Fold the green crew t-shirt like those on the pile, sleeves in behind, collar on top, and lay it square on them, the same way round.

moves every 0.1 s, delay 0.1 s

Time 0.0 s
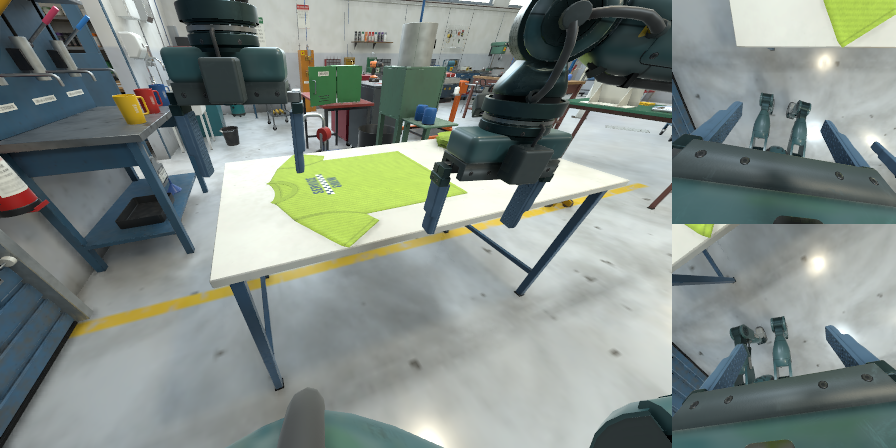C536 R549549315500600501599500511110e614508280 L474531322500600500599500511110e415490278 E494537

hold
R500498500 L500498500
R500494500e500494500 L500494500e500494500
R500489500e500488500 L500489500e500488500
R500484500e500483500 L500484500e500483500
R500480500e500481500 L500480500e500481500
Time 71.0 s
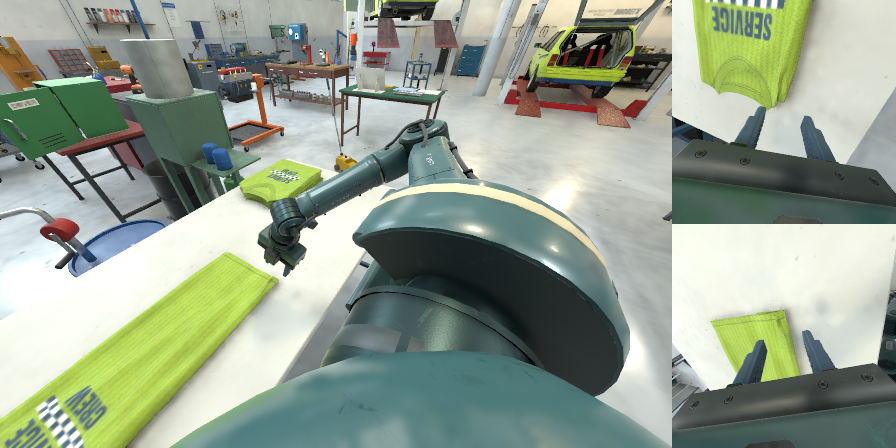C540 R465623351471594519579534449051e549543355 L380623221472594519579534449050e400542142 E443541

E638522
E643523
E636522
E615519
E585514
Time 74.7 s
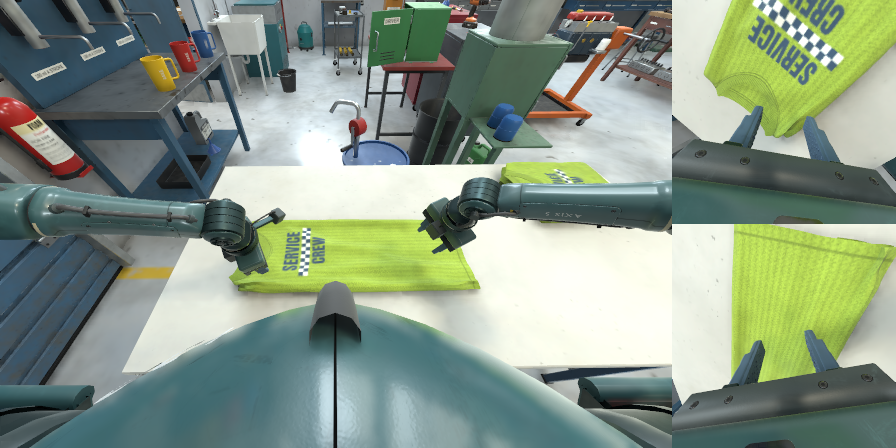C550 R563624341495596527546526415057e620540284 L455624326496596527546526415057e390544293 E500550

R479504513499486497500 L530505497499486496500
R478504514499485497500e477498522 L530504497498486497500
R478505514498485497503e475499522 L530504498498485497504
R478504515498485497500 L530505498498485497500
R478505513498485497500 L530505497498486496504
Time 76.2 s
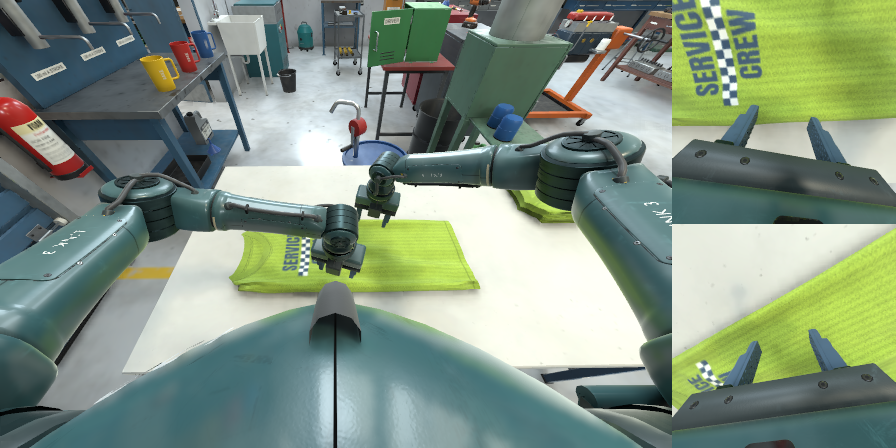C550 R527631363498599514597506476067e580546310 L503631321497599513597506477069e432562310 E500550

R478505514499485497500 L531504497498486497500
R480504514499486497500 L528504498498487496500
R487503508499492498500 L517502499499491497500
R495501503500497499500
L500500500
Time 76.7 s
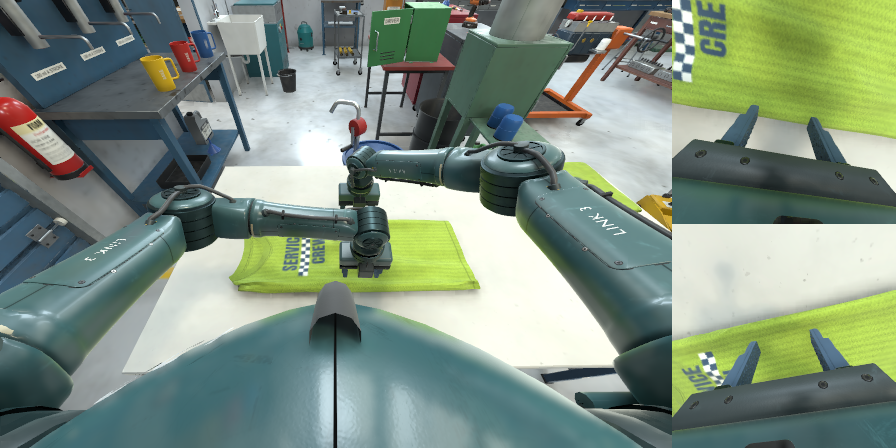C550 R517633370500599510600500500070e564551313 L517633320500599510600500500069e444567309 E500550

hold
R500501500 L500502500
R500507499 L500508500
R500515499 L500515500
R501518499 L500518500
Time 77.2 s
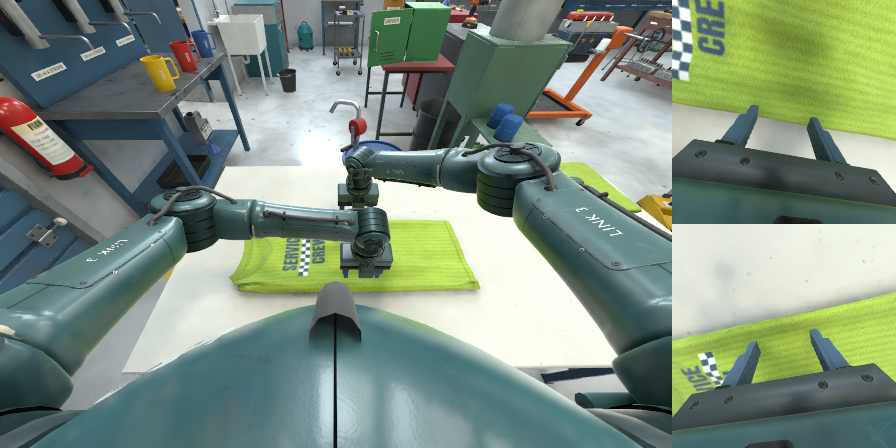C550 R517635370500599511600500500070e564552313 L517635320500599510600500500069e444568309 E500550

R501517499 L500517500
R500515499 L500514500
R500513500 L501512500
R500511500 L500511500
R500509500 L500510500
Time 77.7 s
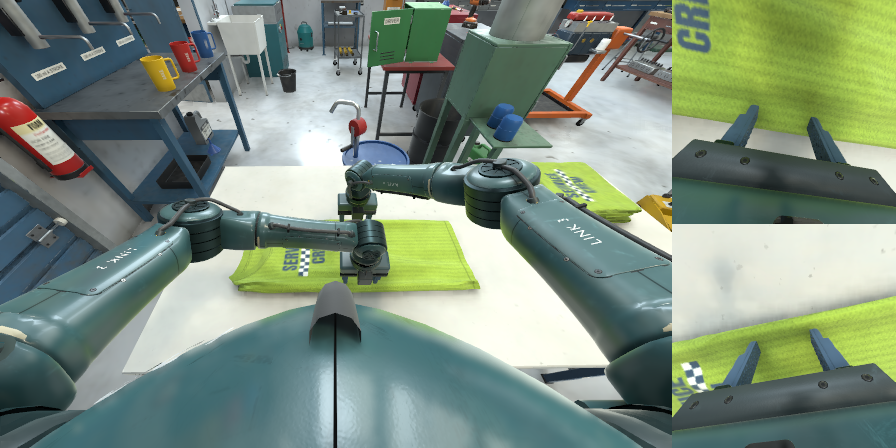C550 R517643370500599511600500500070e561557312 L517643320500599510600500500069e445572307 E500550

R500508500 L500508500
R500507500 L500507500
hold
hold
hold
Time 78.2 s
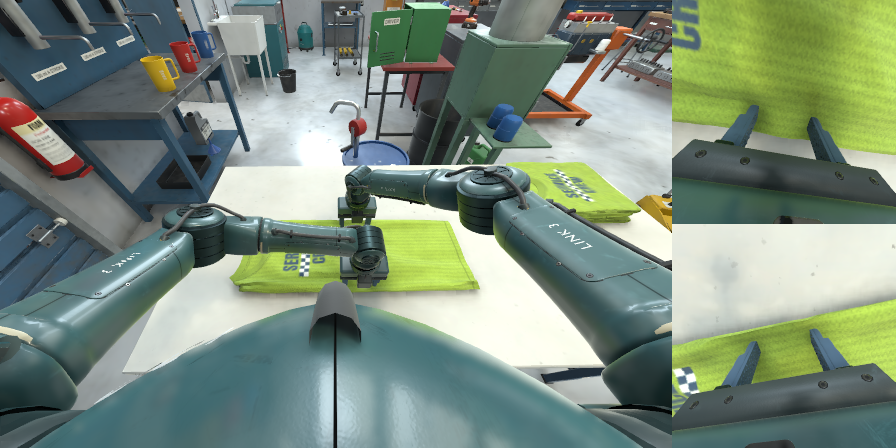C549 R517646370500599511600500500070e560560311 L517647320500599511600500500069e445574306 E500550

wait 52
R500503500500500500490 L500502500500500500491
R500502500500500500490 L500502500500500500490
R500502500500500500490 L500502500500500500490
R501503500500500500490 L499502500500500500490
hold
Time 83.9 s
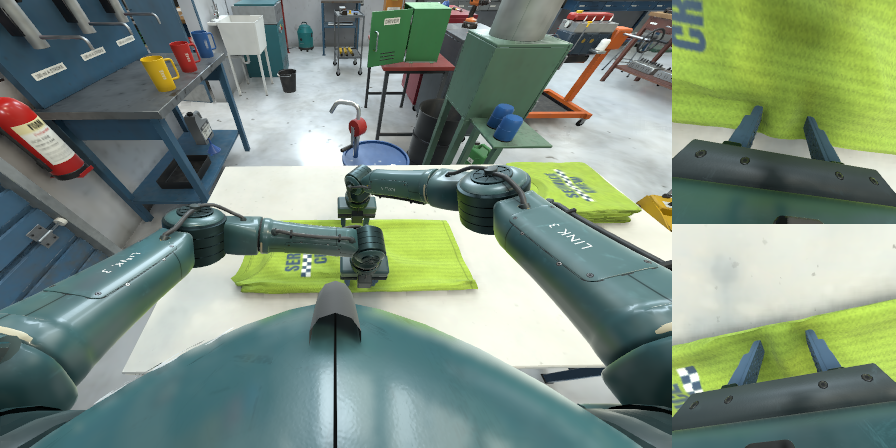C550 R517646370500599511600500500059e560559311 L517647320500599511600500500058e445574306 E500550

R501502499499500499497
R501502499499500499490
R500503500500500500500
R500503500500500500509
R501502500500500500497 L499502500499500501490
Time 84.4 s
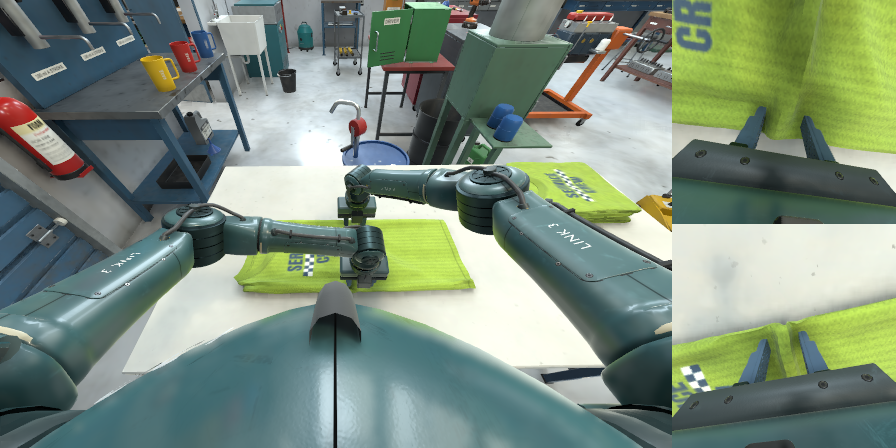C550 R517646370500599511600500500041e559560311 L517647320501599511600499500049e445574306 E500550

R500503500500500500496
hold
hold
R501502499500500500490 L500502500500499500490
hold
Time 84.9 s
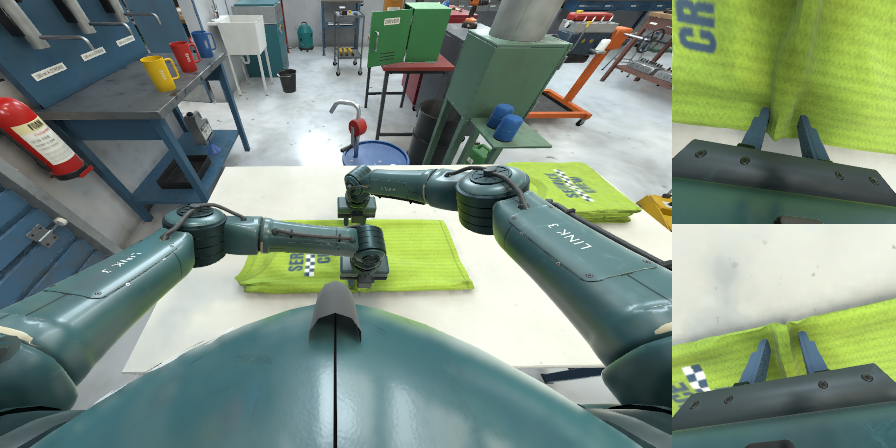C550 R517646370500599511600500500040e559560311 L517647320500599510600500500040e446574306 E500550

L499502500500500500500
hold
hold
R500503500499500500490 L499502500500500501490
hold
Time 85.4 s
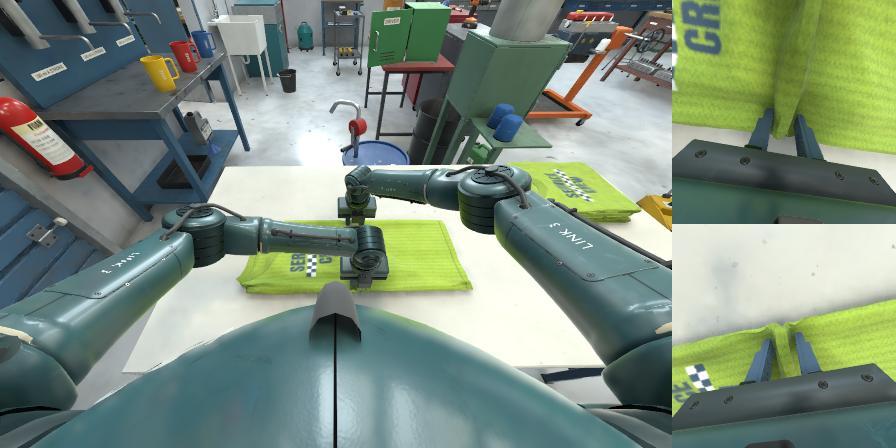C550 R517646370500599511600500500031e560559311 L517647320500599511600500500030e445574306 E500550

hold
R501503499500500500497
R501503499500500500490 L499502500500500500490
hold
R500503500500500500497
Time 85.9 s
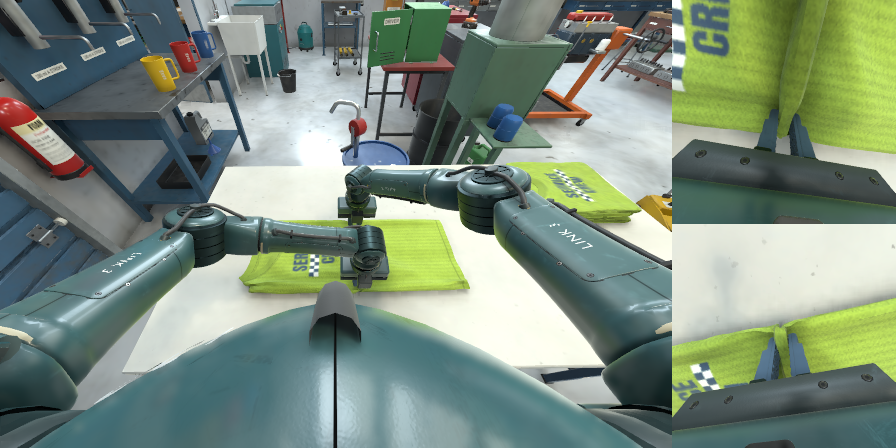C550 R517646370500599511600500500012e560559311 L517646320500599511600500500012e445574306 E500550

hold
hold
R500503500500500500495 L499503501499500500494
R500503500500500500495 L499503501499500500494
hold
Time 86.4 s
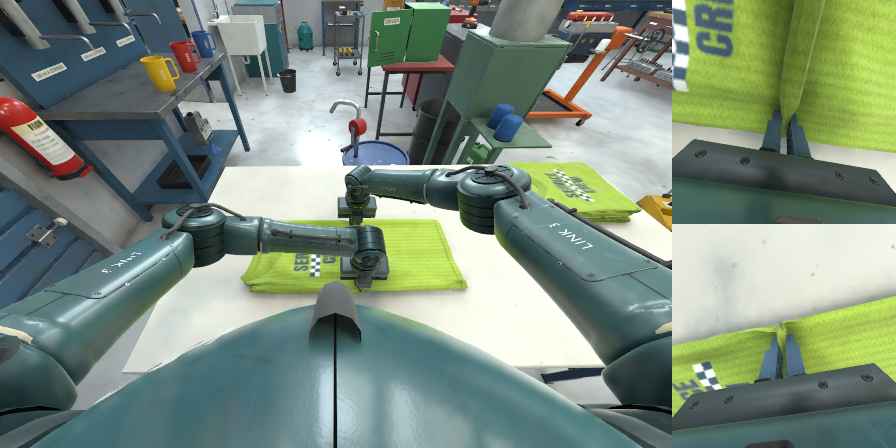C550 R517646370500599511600500500007e560559311 L517646320501599511600500499008e445574306 E500550

L499503500500499501500
hold
hold
R500498500 L499497500e500496502
R500493500 L499492500e499493504
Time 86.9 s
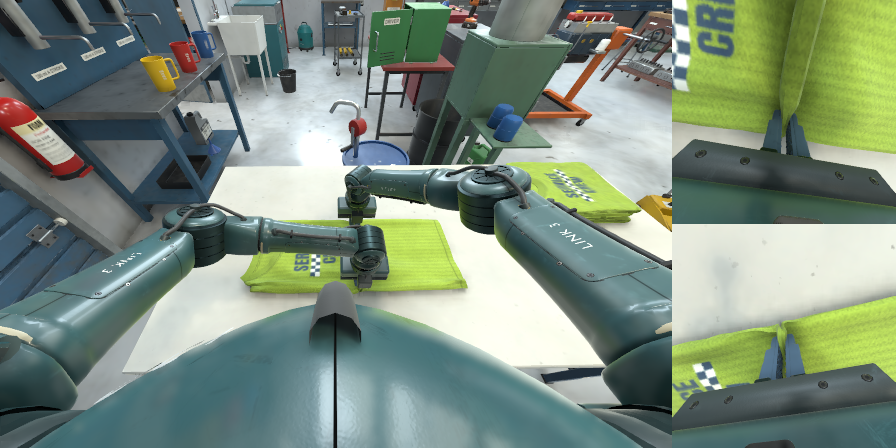C550 R517646370500599511600500500007e560559311 L517646320500599511600500500008e446574306 E500550

R501488500 L500488501
R500485500 L500484500
R500483500 L500483500
R500483500 L500482500
R500481501 L500481500
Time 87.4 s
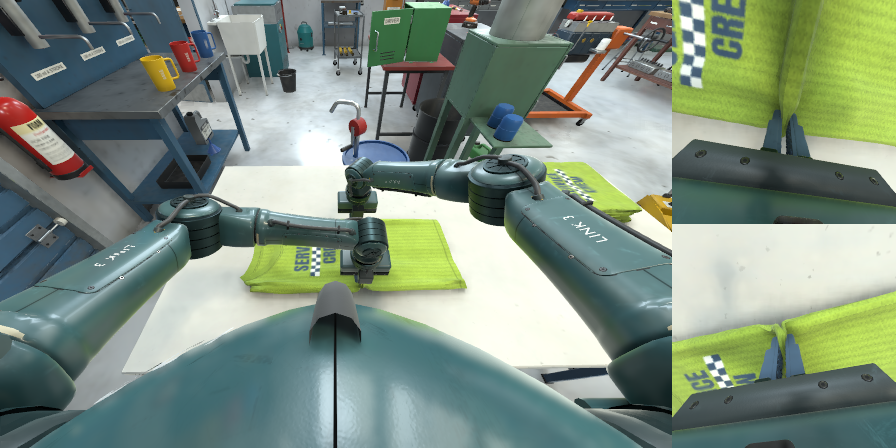C550 R517640370500599511600500501007e563555312 L517640320500599511600500500008e445570308 E500550

R500481500 L500480499
R500479500 L500480500
R500479500 L500479500
R500477501 L500477500
R500477500 L500476499e499485505
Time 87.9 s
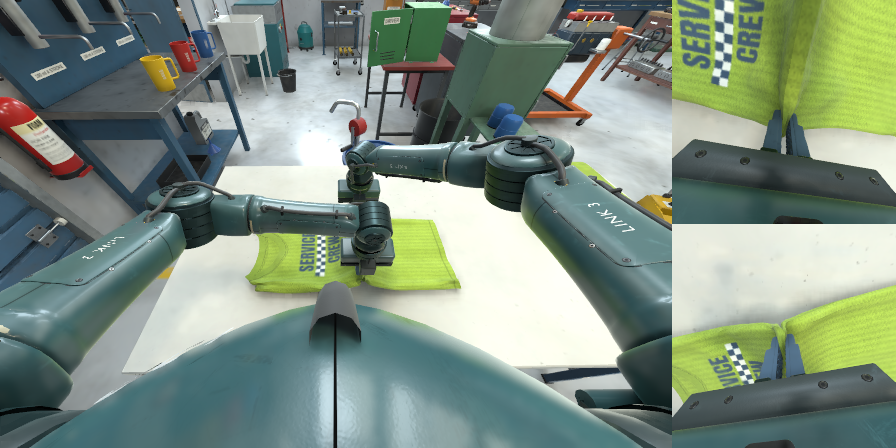C550 R517629370500599511600500500007e566548313 L517629320500599511600500500008e443565310 E500550

R500475501 L500475500
R500474501 L500474499
R500473501e502481501 L500474499
R500471501e502481501 L500471500
R500470500 L499471499
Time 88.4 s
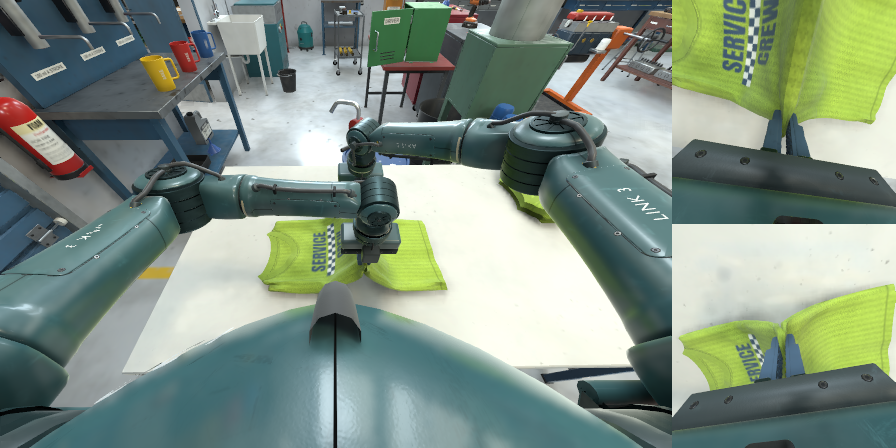C550 R517616370500599511600500500007e569540313 L517615320500599511600500500008e443558312 E500550

R500470500 L500470499
R500468502 L500468499
R500470501 L500470499
R500480501 L500481500
hold
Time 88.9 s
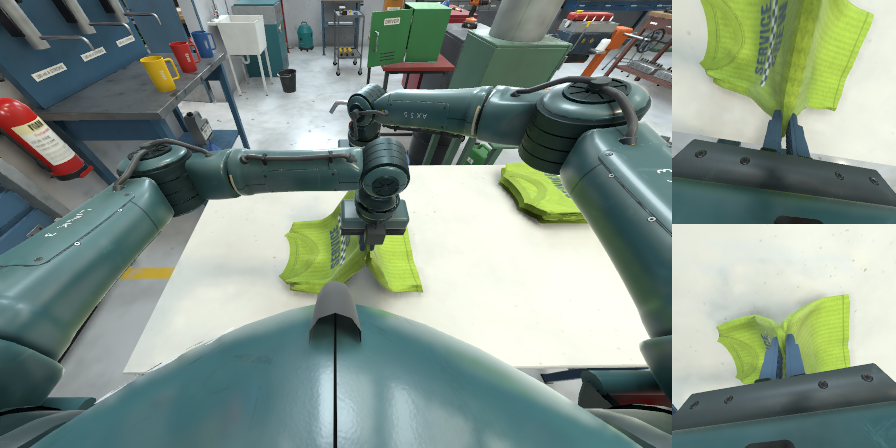C550 R517600370500599511600500501007e571532313 L517599319500599511600500500008e443551313 E500550

R500500500
hold
hold
hold
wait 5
R500495500 L500494500
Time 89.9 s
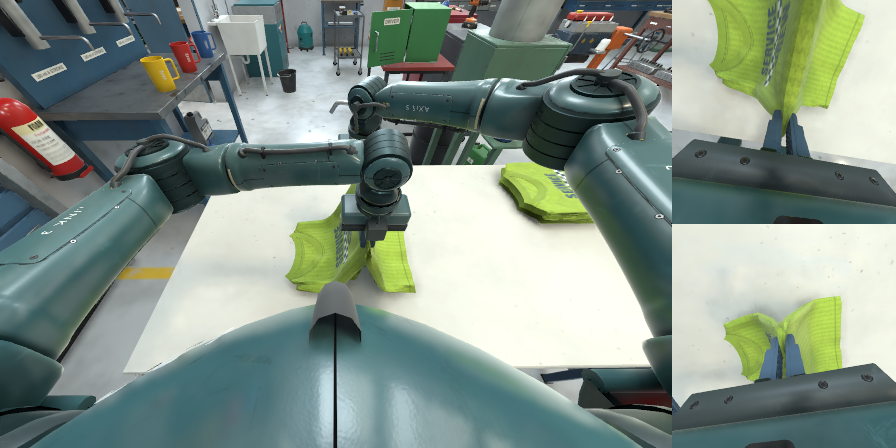C550 R517598370500599511600500501007e571531313 L517598319500599511600500500008e443550314 E500550

R500489500 L500489500
R500484501 L500485499
R500483500 L500484499
R500481500 L501481500
R500479500 L500478500
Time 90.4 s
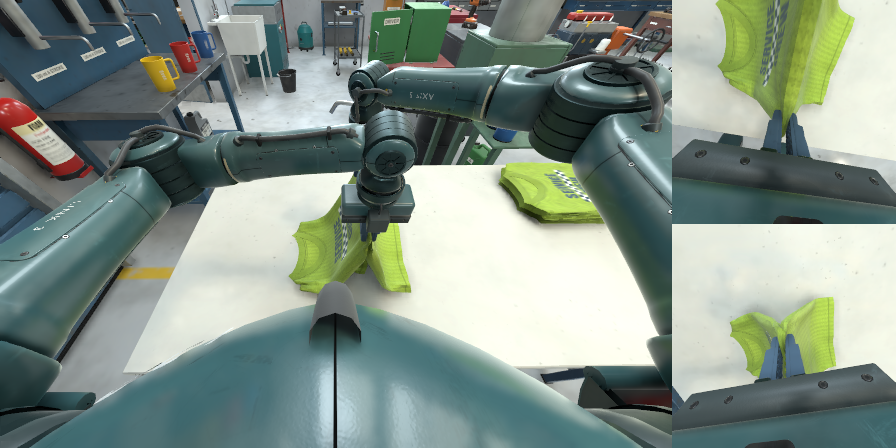C550 R517591370500599511600500501007e571529312 L517591319500599511600500500008e443548314 E500550

R500475501 L500475500e502483502
R500472500e497485498 L500473500e501475501
R500469500e498487499 L500470500e501470500
R500467501e496482498 L500467500e500466499
R500471500 L500469500e501469498
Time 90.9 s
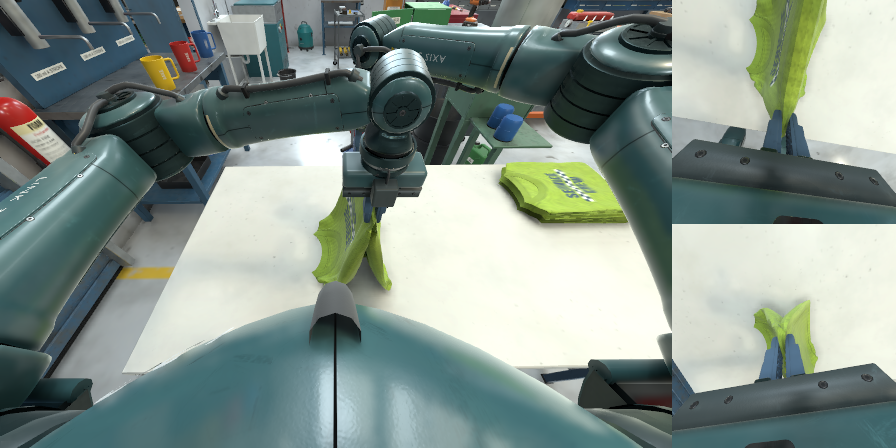C550 R517576370500599511600500501007e571522311 L517576319500599511600500500008e444536315 E500550

R500468501 L500469501e501472497
R500470500500501500500 L500471500e501474496
R500472500 L500472500e501474495
R500475500 L500474500e501477495
R500479500 L500478500e503484496
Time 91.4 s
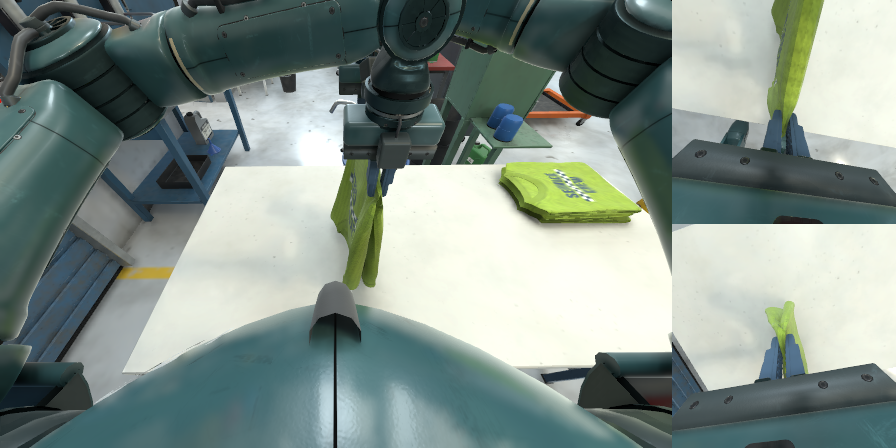C550 R517560370500599511600500500007e568514310 L517560319500599511600500500008e444521313 E500550

R501482500500502500500 L498482500500503501500e500484495
R501485500500505500500 L496485500500505501500e497481494
R502486500500506501500 L494487500500506501500e495485495
R503488499500507501500 L492488500500506501500e494491497
R505490499500507501500 L490490500499506501500e492493497
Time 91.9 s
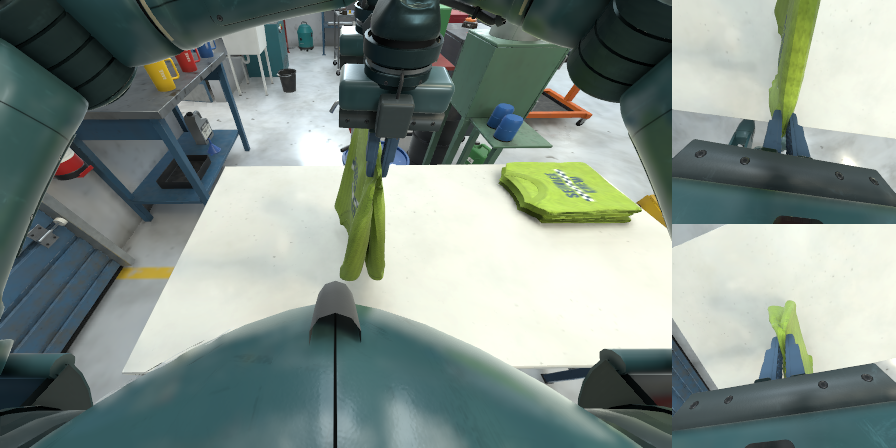C550 R518551370499599511600501493007e566510308 L515551319500599511600501493008e443512310 E500550

R505491499500507501500 L489490500499507501500e491490496
R505491499500509502500 L488492500500510502500e490489495
R505492498500512502500 L487493501501512503500e490492496
R506494496500513502500 L486494502500513503500e489497498
R507495495500513502500 L484493502500513502500e487499498
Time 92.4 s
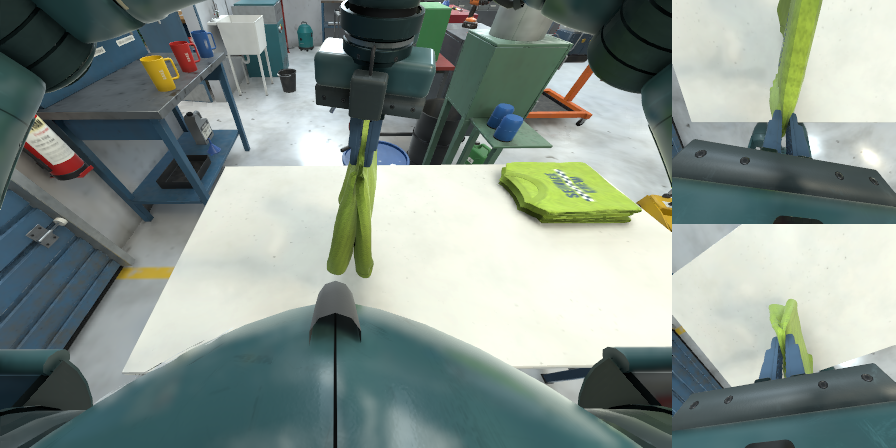C550 R520547369498599511597504476007e568508307 L509547320498599511597505476008e438508308 E500550

R507495495500513503500 L483494502500513502500e485496496
R507494495500514503500 L482495503500514503500e484490493
R507494494501515503500 L483495504501514503500e485492494
R507496493501515502500 L483495505501515502500e485499496
R506496492501515502500 L483495506501516502500e485501497
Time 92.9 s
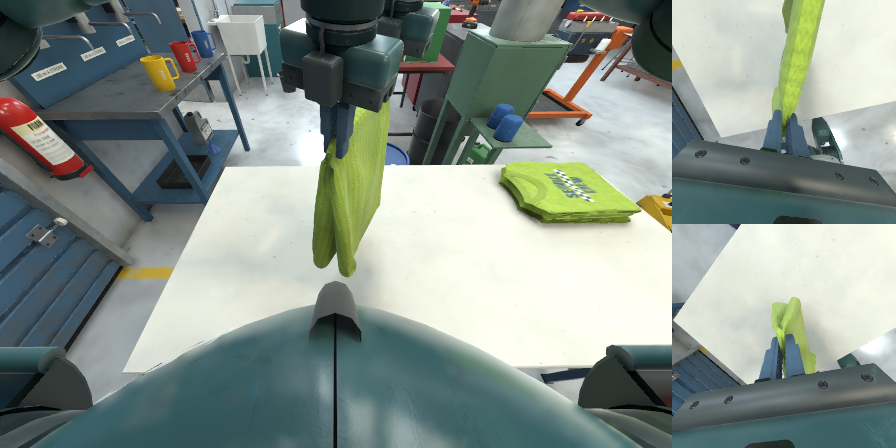C550 R524544366496599512587509452007e574505305 L500544321496599512587509452007e430505306 E500550

R505496491501516503500 L482496507501516503500e486497495
R506496490501516503500 L483496507501515503500e486492492
R506497489501516502500 L484497508501515503500
R504496489501516502500 L485496509502516502500
R503497489502515502500 L485498509502516502500
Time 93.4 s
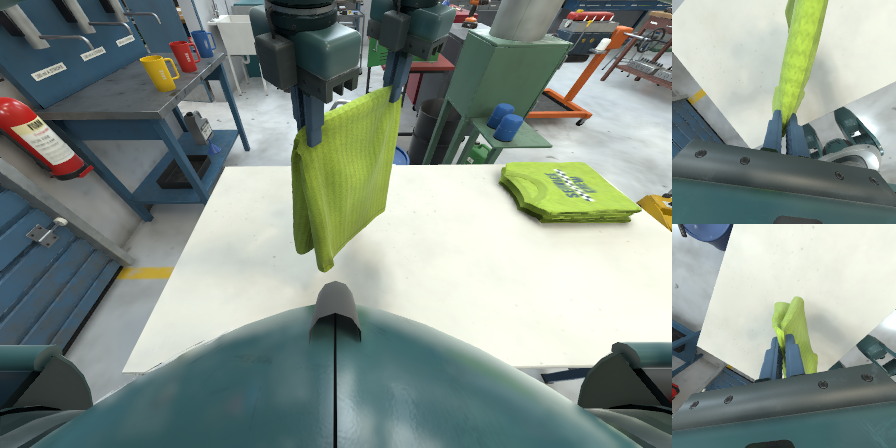C550 R527542361496599516570514430007e581503302 L491542325496599515570514430007e422504303 E500550

R503498488502515502500 L485498509502516502500
R503498487502516502500 L486498510502516502500
R502498487502516502500 L487498510502515502500
R502498487502516502500 L488498511502515502500
R501498487502515502500 L489497511503515502500
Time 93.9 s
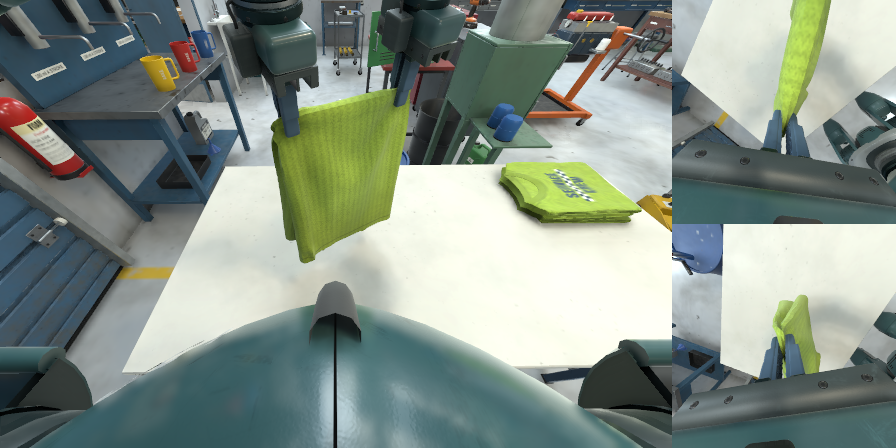C550 R528541354498598520546519414007e587500298 L483541330497598520546519413007e416507302 E500550

R500497487502514502500 L490497511503514502500
R498497486502513501500 L491497511502513501500e491501496
R498498487502513501500 L492498510502513501500
R498498488502513501500 L492498510503513501500
R499498489502513501500 L494498509502513501500
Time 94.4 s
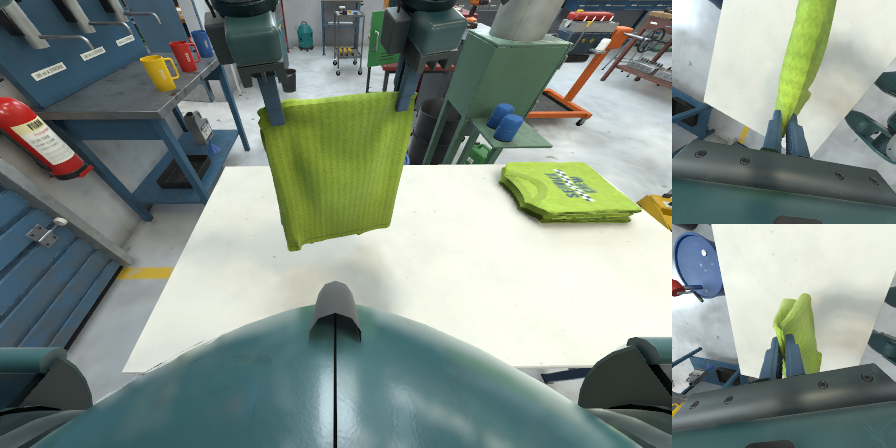C550 R528540347501597525523524406007e590497294 L478540336500597524523524406007e411508301 E500550

R499499491501511501500 L495499508502511501500
R499499492501508501500 L496500507502508500500
R498500493501507501500e499494496 L497500506501506500500
R498500493501506500500 L497500505501506500500
R498499494501506500500 L498500504501506500500
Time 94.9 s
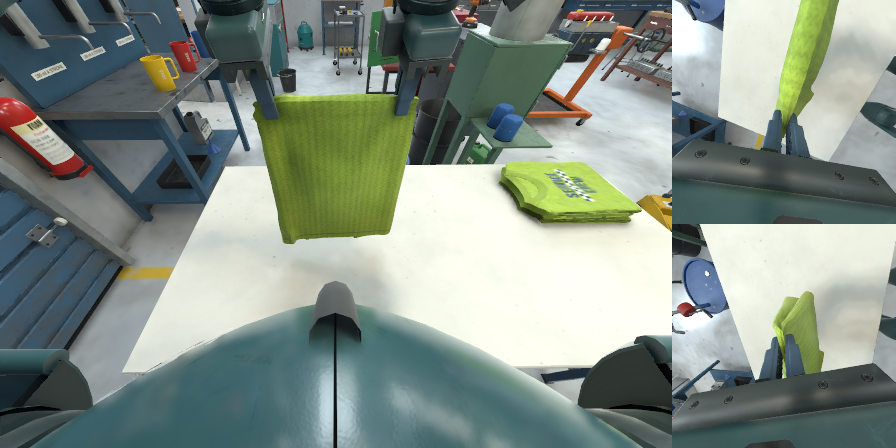C550 R527540343504596527506526404007e590494292 L476540340504596527507526404007e408511300 E500550

R498500496501506500500 L498500503501506501500
R499500498 L499499502
hold
hold
L500500500
hold
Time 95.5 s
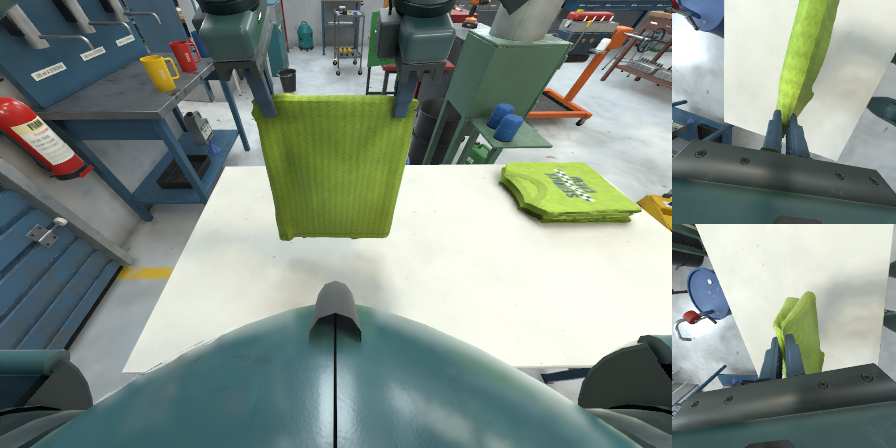C550 R526540341505596527501527404007e590493291 L475540341505596527500527404007e408511300 E500550

hold
hold
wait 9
B499498500
B499497500
B500496500
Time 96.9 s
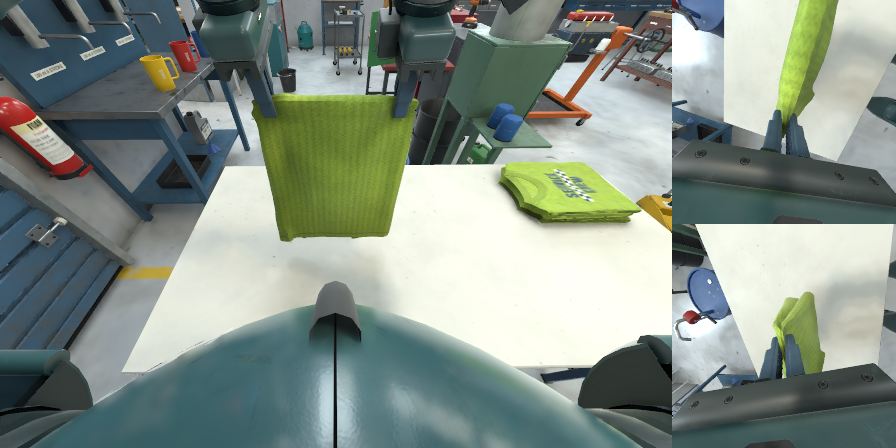C550 R526540341505596527501527404007e590493291 L475540341505596527500527404007e408511300 E500550

B500495500
B499493500
B499491500
B499490500
B499489501
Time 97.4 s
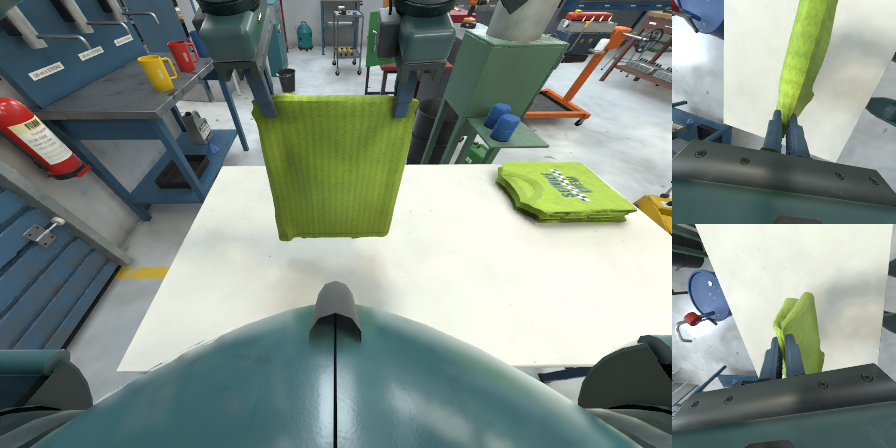C550 R526540341505596527501527404007e589493291 L475540341505596527500527404007e407511300 E500550

B499488501
B499486500
B498485500
B498484500
B498482501
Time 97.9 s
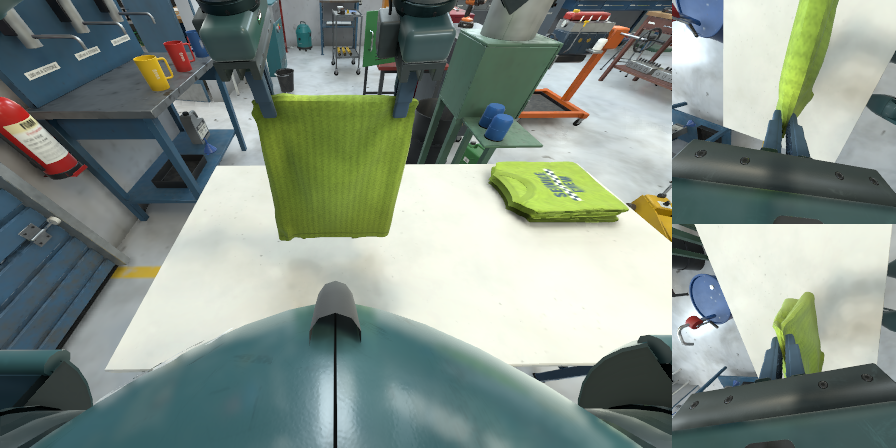C550 R526540341505596527501527404007e589493291 L475540341505596527500527404007e407511300 E500550

B498481501
B498480501
B498479500
B498478500
B497476500
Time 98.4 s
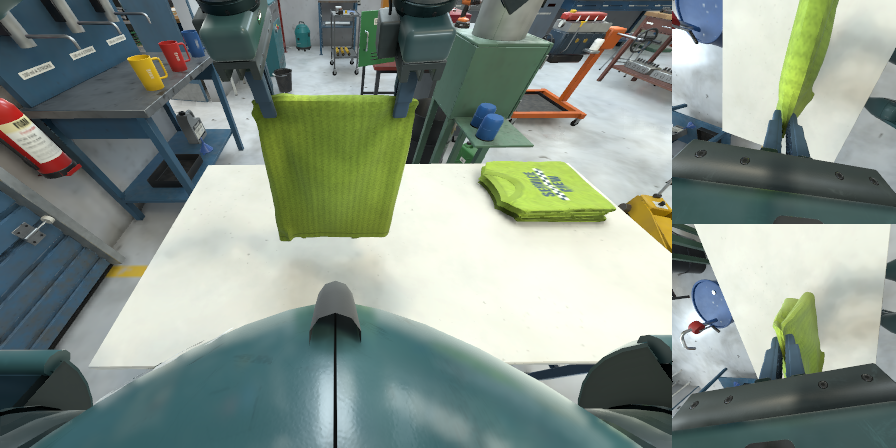C550 R526540341505596527501527404007e588493291 L475540341505596527500527404007e406511300 E500550

B497475501
B497474501
B498473501
B498472501
B497471501
